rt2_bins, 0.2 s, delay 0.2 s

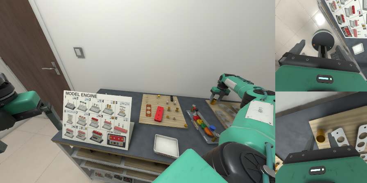R 307 -962 54, 1 0 -100, -71 -70 0, 48. L 411 122 318, 0 0 -100, 0 -100 0, 110. Base. Head -32 33. Camera 129 -50 561, 71 -44 -55, -53 -85 0

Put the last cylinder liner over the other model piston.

0 128 128 128 128 128 128 254 128 128 128 128 128 128 0 128 128 128 128 128
